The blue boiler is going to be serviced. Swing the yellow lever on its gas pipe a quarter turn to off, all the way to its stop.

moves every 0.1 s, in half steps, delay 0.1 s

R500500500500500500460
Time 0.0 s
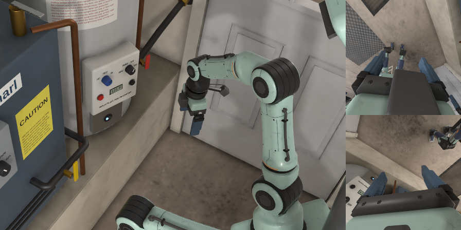C548 R551791505500600500529500404094e585690454 L510771373500600500471500596094e578702342

R494504496506494500460
R486510491514486497472
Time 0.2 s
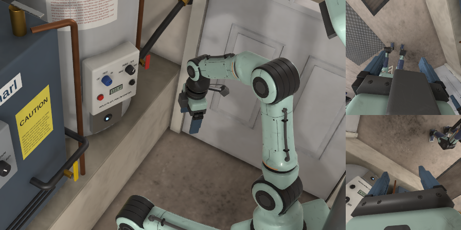C548 R551791505500600500529500404064e585690454 L510771373500600500471500596094e578702342

R473516483526476497500
R461522478538466496500
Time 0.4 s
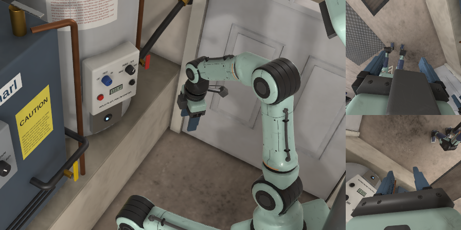C548 R550792505501600504532503405052e586690454 L510771373500600500471500596094e578702342

R451524475546458496500
R442526471548454496500
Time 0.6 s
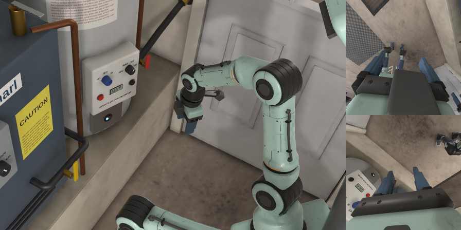C548 R547793503501599514541512409052e586689452 L510771373500600500471500596094e578702342

R440526469550454495500
R438526469550454495500
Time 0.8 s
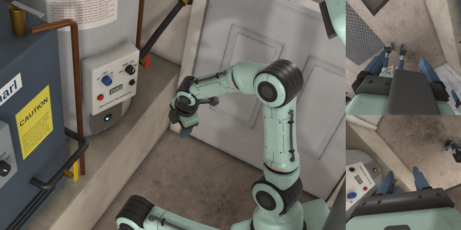C548 R543795501500596527552523417052e587689451 L510771373500600500471500596094e578702342

R436526469550452495500
R434526467550452495500
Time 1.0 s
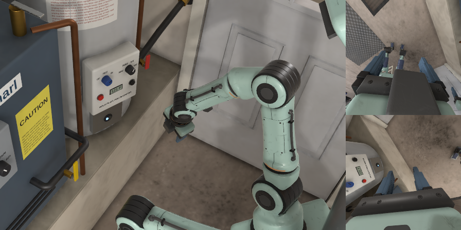C548 R539798499498592539562532428052e585689450 L510771373500600500471500596094e578702342

R432524469550452495500
R428522470550452497500
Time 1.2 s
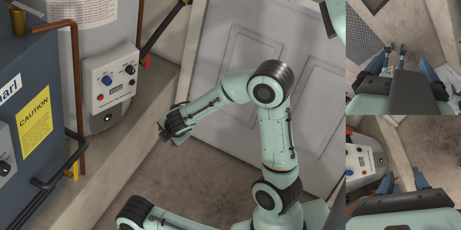C548 R534800496494586550571539441052e582690451 L510771373500600500471500596094e578702342

R426520470550452497500
R424520468550452497500
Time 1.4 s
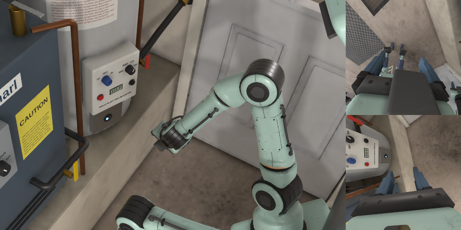C548 R529802494488579560578545456052e578692454 L510771373500600500471500596094e578702342

R424520466550452497500
R424520466550452497500
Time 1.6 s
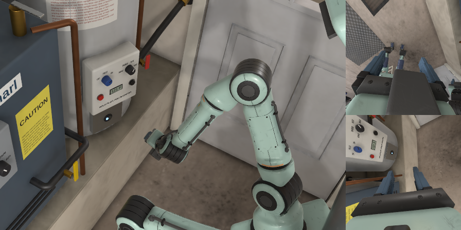C548 R524803491481571568583549472052e573695457 L510771373500600500471500596094e578702342

R424520466550452497500
R424520464550452497500
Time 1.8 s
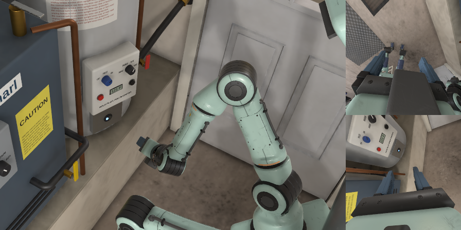C548 R518805489472562574586550490052e566700461 L510771373500600500471500596094e578702342

R424520462550452495500
R424520462552452495500
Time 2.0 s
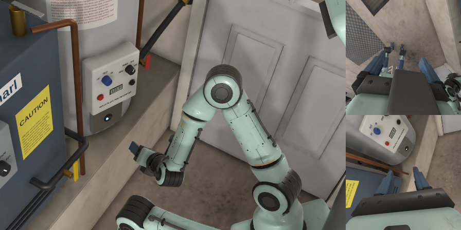C548 R512807486463552577586550507052e559707463 L510771373500600500471500596094e578702342

R424522462552452495500
R424522460552452495500e424596502
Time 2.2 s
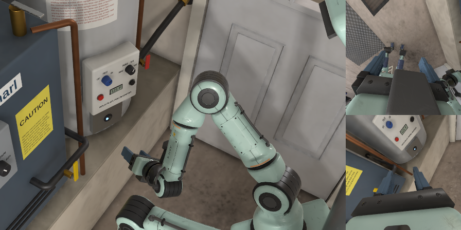C548 R506808483454542578585547525052e552714464 L510771373500600500471500596094e578702342

R424522460550452495500
R424522460550452495500
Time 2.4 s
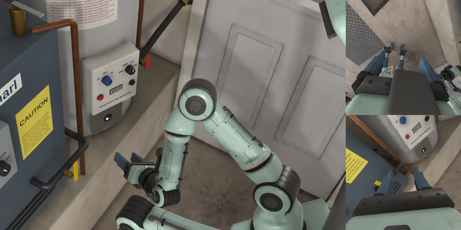C548 R500810480444532577581541542052e545721464 L510771373500600500471500596094e578702342

R424522460550452495500
R424524458550454495500e448570461
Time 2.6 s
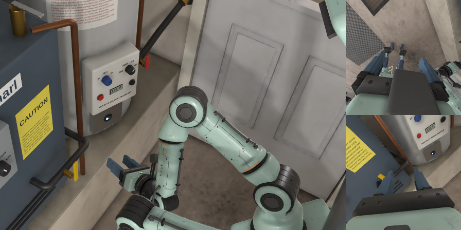C548 R494811477435523573575534557052e541728463 L510771373500600500471500596094e578702342

R424524456550454495500e449560443
R424524456550454495500e450552426
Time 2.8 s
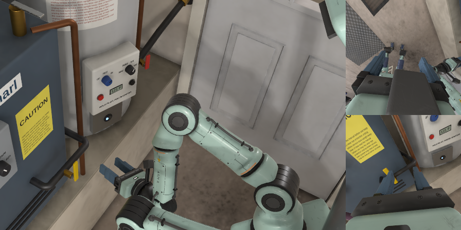C548 R489813474427514567568524569052e537733461 L510771373500600500471500596094e578702342

R430522460546456496500e456544422
R440518465540464496500e464536428
